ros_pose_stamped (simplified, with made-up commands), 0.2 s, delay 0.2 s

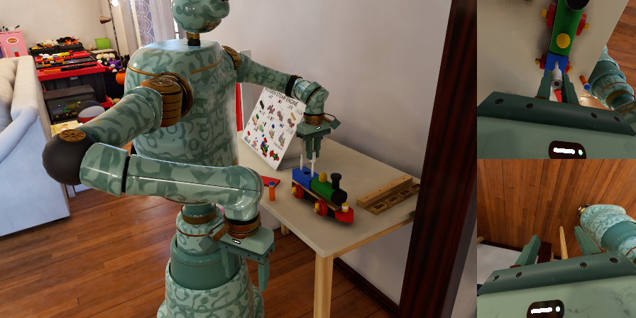R 320 -467 181, 0 0 -100, -96 26 0, 68. L 385 156 175, 0 0 -100, -71 -71 0, 19. Base. Camera 500 -999 711, -29 86 -43, 96 29 -6
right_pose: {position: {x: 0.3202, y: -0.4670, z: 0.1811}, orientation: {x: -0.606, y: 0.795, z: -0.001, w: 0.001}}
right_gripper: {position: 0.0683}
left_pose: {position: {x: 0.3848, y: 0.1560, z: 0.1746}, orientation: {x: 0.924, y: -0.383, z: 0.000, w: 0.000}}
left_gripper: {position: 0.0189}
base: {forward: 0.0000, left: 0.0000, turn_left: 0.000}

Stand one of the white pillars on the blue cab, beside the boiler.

right_pose: {position: {x: 0.3201, y: -0.4670, z: 0.1810}, orientation: {x: -0.606, y: 0.795, z: -0.001, w: 0.001}}
left_pose: {position: {x: 0.3850, y: 0.1554, z: 0.1665}, orientation: {x: 0.924, y: -0.384, z: 0.001, w: 0.000}}
left_gripper: {position: 0.0000}
